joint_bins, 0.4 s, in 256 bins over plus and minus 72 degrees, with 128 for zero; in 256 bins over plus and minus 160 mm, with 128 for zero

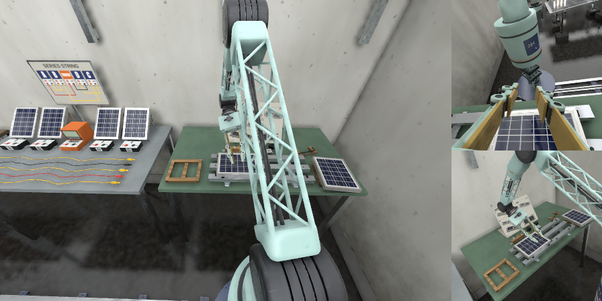R joints 31 50 95 -3 86 24, 508 -307 1001, -69 36 -62, 66 67 -35, 43. Torso joints 166. Base. Camera 46 155 1605, 59 -49 -65, -64 -77 0

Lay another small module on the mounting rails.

150 127 133 149 128 104 62 128 128 128 128
